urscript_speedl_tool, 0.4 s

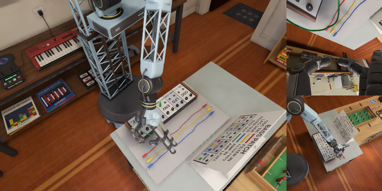R -28 790 289, -8 81 -59, 94 -13 -31, 19, tips 0 -22 158, 30 119 162, 0 20 160, -30 125 157. Base. Camera 1787, -5 82 57, 100 6 0

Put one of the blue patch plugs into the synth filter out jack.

speedl(in_tool([0.026, 0.033, 0.100, 0.53, -0.17, 0.43]), a=5)
rq_move(224)
set_thumb([0.000, 0.000, 0.000])
set_index([0.000, 0.004, -0.004])
set_middle([0.000, 0.000, 0.000])
set_ring([0.000, 0.000, 0.000])
set_base([0.000, 0.000, 0.000])
